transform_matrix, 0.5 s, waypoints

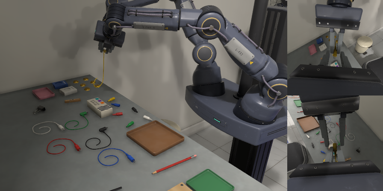R 536 -289 251, 43 55 -71, 90 -33 28, 12. L 541 -265 265, -6 -74 -67, -89 34 -29, 34. Camera 907 757 553, -43 -80 -42, -88 47 2
right matrix: 0.080 0.900 0.428 0.536 0.764 -0.332 0.554 -0.289 0.641 0.283 -0.714 0.251; gripper: 0.012
left matrix: -0.442 -0.895 -0.064 0.541 -0.584 0.341 -0.737 -0.265 0.681 -0.288 -0.673 0.265; gripper: 0.034

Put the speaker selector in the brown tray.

right matrix: 0.080 0.899 0.430 0.536 0.764 -0.332 0.553 -0.289 0.640 0.285 -0.714 0.251; gripper: 0.000
left matrix: -0.371 -0.928 -0.036 0.550 -0.620 0.276 -0.735 -0.221 0.691 -0.251 -0.678 0.269; gripper: 0.047
